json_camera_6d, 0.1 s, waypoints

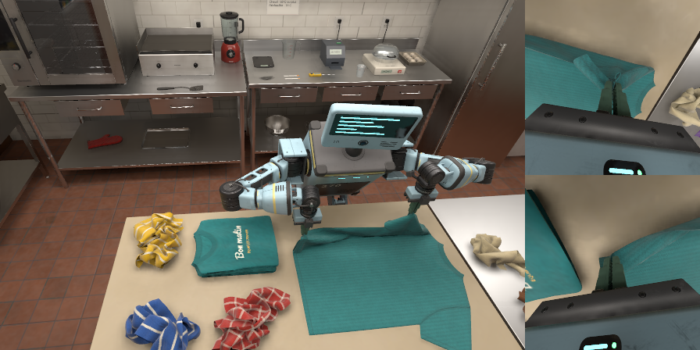R 178 240 1363, -3 75 66, 99 -5 10, 3. L 633 146 1348, -3 75 67, 99 -5 9, 4. Base. Camera 2004, 3 -75 -67
{"right": {"position": [0.178, 0.240, 1.363], "rotation": [-0.109, -0.660, 0.744, 0.993, -0.047, 0.104], "gripper": 0.003}, "left": {"position": [0.633, 0.146, 1.348], "rotation": [-0.101, -0.664, 0.740, 0.995, -0.047, 0.093], "gripper": 0.004}, "base": [0.000, 0.000, 0.000]}

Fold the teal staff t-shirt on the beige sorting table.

{"right": {"position": [0.179, 0.251, 1.356], "rotation": [-0.107, -0.709, 0.697, 0.993, -0.047, 0.104], "gripper": 0.000}, "left": {"position": [0.636, 0.168, 1.332], "rotation": [-0.099, -0.654, 0.750, 0.995, -0.045, 0.092], "gripper": 0.007}, "base": [0.000, 0.000, 0.000]}
